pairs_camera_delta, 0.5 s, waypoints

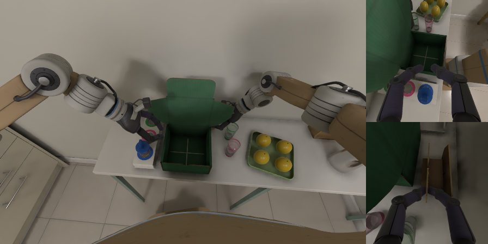R 138 10 737, -62 45 65, 1 -82 58, 0, tips 0 -8 145, 0 7 146. L -76 32 523, 60 40 69, 13 80 -58, 15, tips 0 16 146, 0 -16 147. Base. Head -8 54. Camera 1515, 0 -58 -81

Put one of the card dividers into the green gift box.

R: position x=+0 y=+5 z=-4 rotation rx=-0.1 ry=-0.1 rz=+0.0 thumb thumb_x=+0 thumb_y=+11 thumb_z=-5 index index_x=+0 index_y=-16 index_z=-8 | L: position x=+0 y=+1 z=+0 grip=+1 thumb thumb_x=+0 thumb_y=+0 thumb_z=+0 index index_x=+0 index_y=+0 index_z=+0 | base forward=+1 left=+1 turn_left=+0.0
